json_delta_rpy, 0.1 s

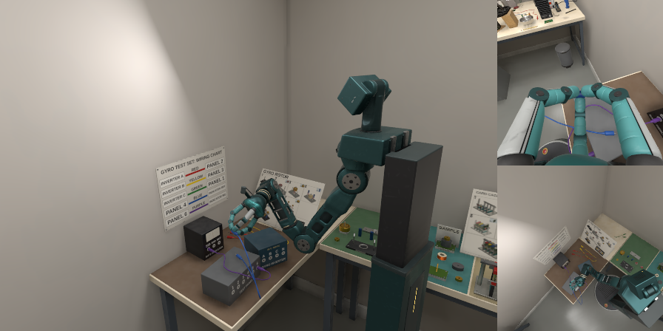R 346 348 288, 8 85 -53, 78 -38 -50, 8, tips 0 -10 148, 10 6 149, -13 8 151. Base. Camera -456 961 867, 72 -62 -31, -67 -75 -4

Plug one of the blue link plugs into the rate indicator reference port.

{"arm": {"position": {"x": 1.6, "y": 3.9, "z": -18.6}, "rotation": {"roll": -3.9, "pitch": 0.0, "yaw": -2.1}, "grip": 0.00}}
